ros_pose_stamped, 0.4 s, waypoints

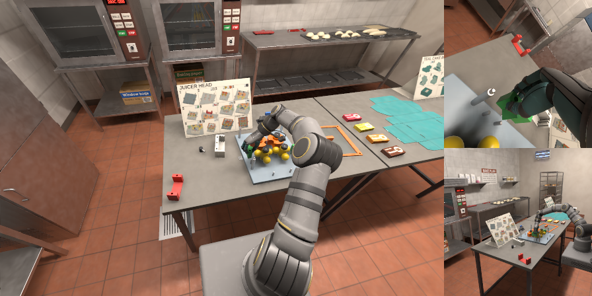R 519 -94 116, 2 2 -100, -2 100 2, 13, tips 13 26 104, 18 52 105, 4 51 105. Base. Head -12 47. Camera 18 142 713, 67 -14 -73, -20 -98 0
pose: {position: {x: 0.5189, y: -0.0940, z: 0.1158}, orientation: {x: -0.011, y: 1.000, z: 0.009, w: 0.012}}
gripper: {position: 0.0127}
thumb: {thumb_x: 0.0134, thumb_y: 0.0263, thumb_z: 0.1042}
index: {index_x: 0.0176, index_y: 0.0518, index_z: 0.1048}
middle: {middle_x: 0.0035, middle_y: 0.0513, middle_z: 0.1054}
base: {forward: 0.0000, left: 0.0000, turn_left: 0.000}
head: {pan: -0.202, tilt: 0.819}

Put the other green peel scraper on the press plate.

pose: {position: {x: 0.5166, y: -0.1128, z: 0.0929}, orientation: {x: -0.028, y: 1.000, z: 0.004, w: 0.011}}
gripper: {position: 0.0001}
thumb: {thumb_x: 0.0146, thumb_y: 0.0428, thumb_z: 0.0983}
index: {index_x: 0.0172, index_y: 0.0415, index_z: 0.1011}
middle: {middle_x: 0.0037, middle_y: 0.0443, middle_z: 0.1027}
base: {forward: 0.0001, left: -0.0001, turn_left: 0.000}
